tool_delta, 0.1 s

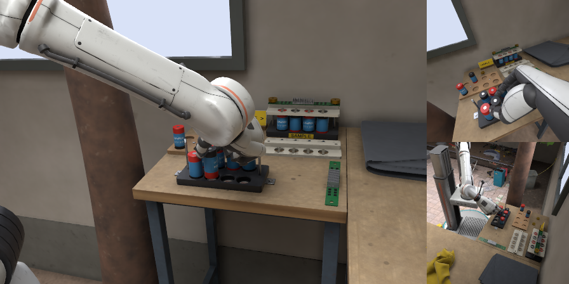R -29 348 774, -47 69 55, 78 3 63, 13, tips 22 42 176, 22 89 178, 10 63 89, -14 61 80, -31 60 72. Base. Camera 438, -3 39 92, 100 7 0

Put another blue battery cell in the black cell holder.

R497501502500500500487t502519495i503481494m500499501r500501499l501500500
